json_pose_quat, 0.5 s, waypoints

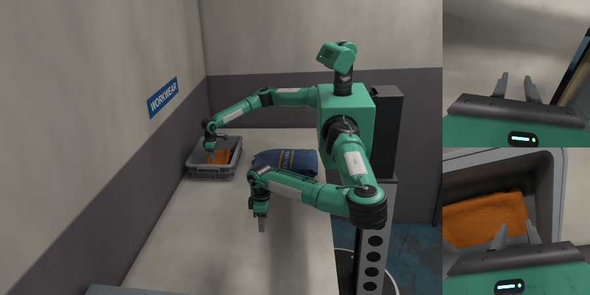R 707 -241 96, 0 0 -100, 0 100 0, 38. L 359 447 190, 0 0 -100, 0 100 0, 34. Base. Camera 229 1495 1016, 21 -88 -43, -98 -20 -9
{"right": {"position": [0.707, -0.241, 0.096], "rotation": [0.000, 0.001, 1.000, 0.000], "gripper": 0.038}, "left": {"position": [0.359, 0.447, 0.190], "rotation": [0.001, -0.002, 1.000, 0.001], "gripper": 0.034}, "base": [0.000, 0.000, 0.000]}

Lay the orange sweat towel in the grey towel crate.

{"right": {"position": [0.702, -0.252, 0.154], "rotation": [-0.001, 0.002, 1.000, -0.001]}, "left": {"rotation": [0.000, -0.002, 1.000, 0.000], "gripper": 0.050}}
